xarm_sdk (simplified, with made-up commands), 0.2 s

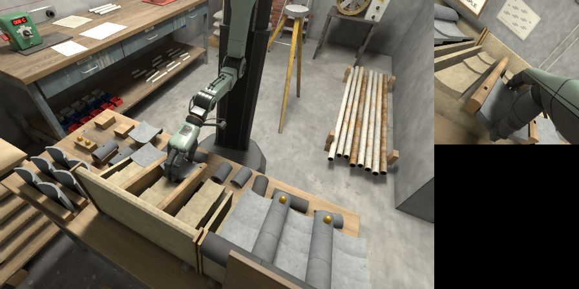R 672 -95 124, 39 -10 -91, 88 -24 40, 106, tips 19 -7 149, 31 118 150, 8 118 150, -13 52 68. Base. Camera 1148 126 788, -68 -13 -72, -22 97 3
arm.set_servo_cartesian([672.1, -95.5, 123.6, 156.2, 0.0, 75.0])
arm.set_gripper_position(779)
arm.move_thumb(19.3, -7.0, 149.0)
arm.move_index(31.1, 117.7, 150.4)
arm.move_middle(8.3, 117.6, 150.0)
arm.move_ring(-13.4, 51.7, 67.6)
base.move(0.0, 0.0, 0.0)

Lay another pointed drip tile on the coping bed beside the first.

arm.set_servo_cartesian([673.0, -95.9, 116.5, 156.1, 0.0, 75.0])
arm.set_gripper_position(672)
arm.move_thumb(19.5, 16.3, 152.1)
arm.move_index(29.7, 105.2, 152.3)
arm.move_middle(8.1, 104.9, 149.8)
arm.move_ring(-13.4, 51.8, 67.6)
